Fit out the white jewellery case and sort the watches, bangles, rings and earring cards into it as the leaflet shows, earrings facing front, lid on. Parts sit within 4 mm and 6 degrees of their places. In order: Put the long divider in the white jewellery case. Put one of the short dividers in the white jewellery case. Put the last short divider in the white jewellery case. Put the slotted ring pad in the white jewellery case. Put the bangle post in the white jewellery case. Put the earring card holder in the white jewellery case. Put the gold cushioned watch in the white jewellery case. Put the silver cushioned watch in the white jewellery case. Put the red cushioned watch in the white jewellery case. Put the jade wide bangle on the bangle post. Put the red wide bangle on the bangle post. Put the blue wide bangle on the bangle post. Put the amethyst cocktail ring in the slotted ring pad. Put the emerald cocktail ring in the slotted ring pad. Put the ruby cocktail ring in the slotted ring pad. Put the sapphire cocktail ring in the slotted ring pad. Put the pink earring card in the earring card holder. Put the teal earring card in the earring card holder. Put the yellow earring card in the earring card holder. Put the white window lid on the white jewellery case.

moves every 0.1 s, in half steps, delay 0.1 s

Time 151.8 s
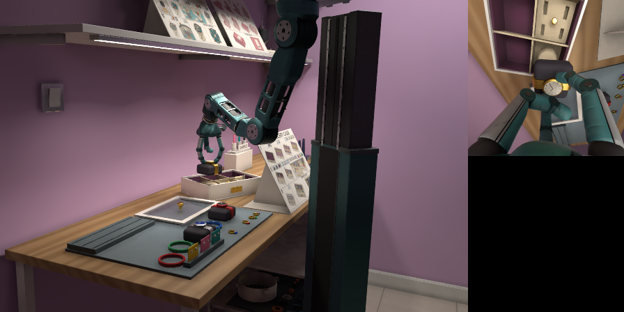C509 R470572703500600499532499405040t500530607i524514654m476514654e516532641

R455508584502512501500
R466520564502510501500
R479534537502508501500
R491542515
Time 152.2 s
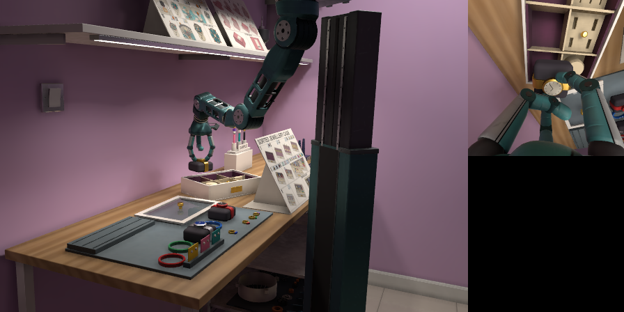C509 R462575720500600499524499403040t500529607i524514654m476514654e507522653

R498530503
hold
hold
R500500497502500501500
